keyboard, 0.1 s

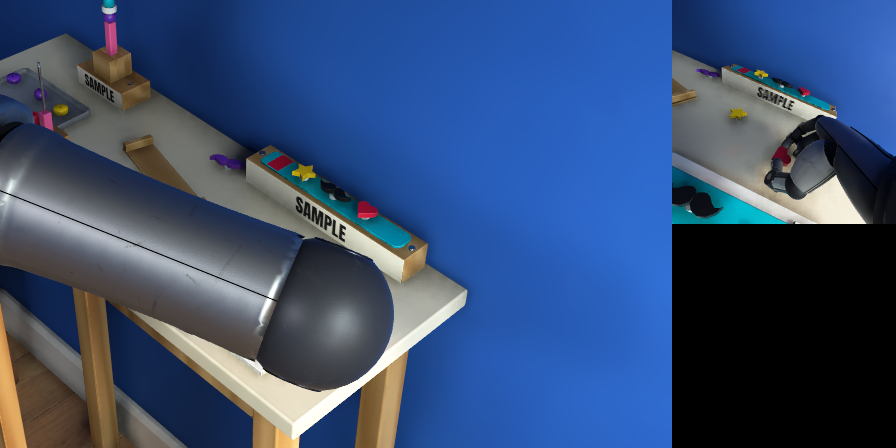R -4 807 842, -33 87 37, 75 0 67, 9, tips 14 24 90, 15 53 92, 5 37 56, -8 35 50. Base. Camera 1612, 4 65 76, 100 -6 0

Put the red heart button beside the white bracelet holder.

> f2 x9
